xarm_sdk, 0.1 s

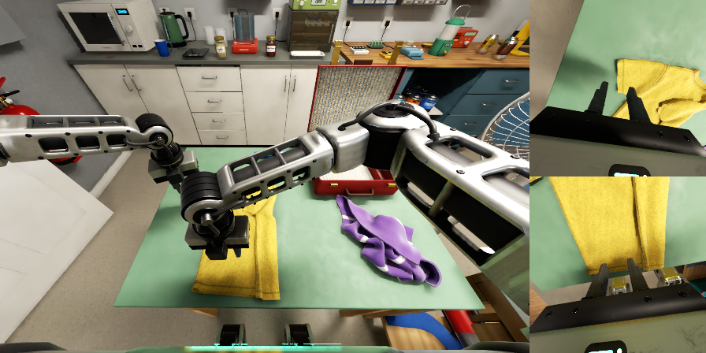R 259 84 102, -3 -2 -100, 2 -100 2, 34. L 452 237 96, 5 0 -100, 33 -94 2, 34. Base. Head 0 49. Camera 118 0 525, 66 0 -75, 0 -100 0
right.set_servo_cartesian([258.9, 83.8, 102.4, 178.7, 1.9, 0.8])
right.set_gripper_position(260)
left.set_servo_cartesian([452.3, 236.7, 95.9, 178.8, -2.6, 19.5])
left.set_gripper_position(265)
base.move(0.0, 0.0, 0.0)
head.move(-0.1, 48.6)

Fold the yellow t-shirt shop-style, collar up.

right.set_servo_cartesian([249.2, 105.0, 93.4, 178.2, 3.0, 1.3])
left.set_servo_cartesian([455.2, 235.8, 88.9, 178.2, -2.9, 22.0])
base.move(-0.1, 0.0, 0.0)
